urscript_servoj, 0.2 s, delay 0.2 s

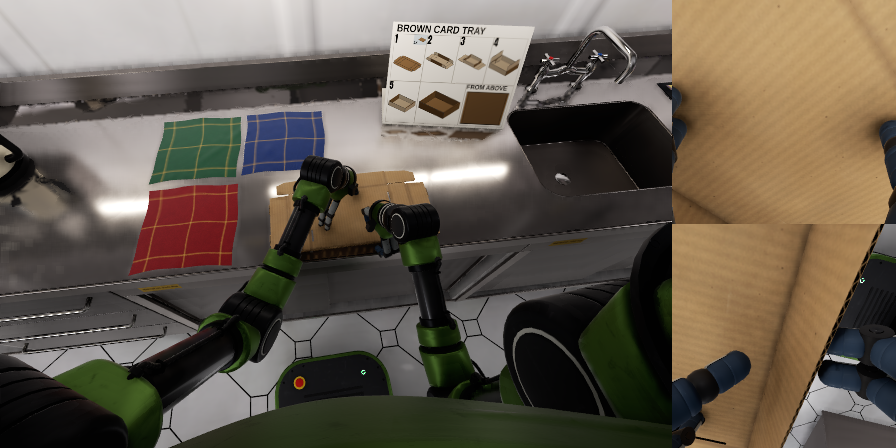R joints -3 -13 126 13 -71 165, 439 -169 33, 5 6 -100, -94 -33 -7, 39, tips 0 -29 129, 12 28 131, -12 28 130. L joints -31 21 84 12 -66 162, 564 -93 16, -1 0 -100, 67 -74 0, 126, tips 0 75 145, 12 -74 147, -12 -74 146. Torso joints 685. Base. Camera 96 -10 773, 48 -7 -87, -15 -99 0
servoj([-0.0597, -0.2319, 2.1987, 0.2282, -1.2355, 2.8878]) # right
rq_move(175) # right
set_thumb([0.000, -0.029, 0.129]) # right
set_index([0.012, 0.028, 0.131]) # right
set_middle([-0.012, 0.028, 0.130]) # right
servoj([-0.5392, 0.3622, 1.4631, 0.2060, -1.1606, 2.8328]) # left
rq_move(0) # left
set_thumb([0.000, 0.075, 0.145]) # left
set_index([0.012, -0.074, 0.147]) # left
set_middle([-0.012, -0.074, 0.146]) # left
set_torso([0.685])
set_base([0.000, 0.000, 0.0000])

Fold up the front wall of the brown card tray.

servoj([-0.0232, -0.1910, 2.1885, 0.2511, -1.2742, 2.8614]) # right
servoj([-0.5371, 0.3573, 1.4468, 0.2149, -1.1487, 2.8205]) # left
rq_move(18) # left
set_thumb([0.000, 0.069, 0.148]) # left
set_index([0.012, -0.070, 0.148]) # left
set_middle([-0.012, -0.071, 0.148]) # left
